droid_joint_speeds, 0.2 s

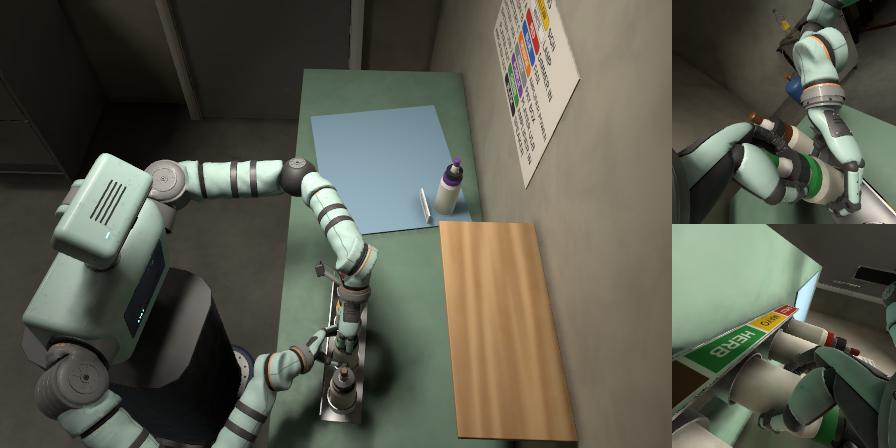R joints 57 39 -51 111 45 -51 -22, 554 10 95, 84 11 -53, -13 99 0, 50, tips 12 8 105, 17 70 105, 3 71 105. L joints 90 41 -59 80 124 -80 -4, 557 10 179, 0 0 -100, -14 99 0, 36, tips 14 -13 105, 20 -62 105, 6 -63 106. Torso joints 204. Base. Camera 621 -439 1306, -11 54 -83, 98 20 0

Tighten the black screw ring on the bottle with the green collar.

[0.00, 0.00, 0.00, 0.00, 0.00, 0.00, 0.00, 0.56, 0.000, 0.000, 0.000, 0.000, 0.000, 0.000, 0.000, 0.000, 0.000, 0.16, -0.65, 0.23, -1.31, 1.35, -1.63, -1.81, 0.74, 0.000, 0.000, 0.000, 0.000, 0.000, 0.000, 0.000, 0.000, 0.000, 0.000, 0.000, 0.000, 0.00]
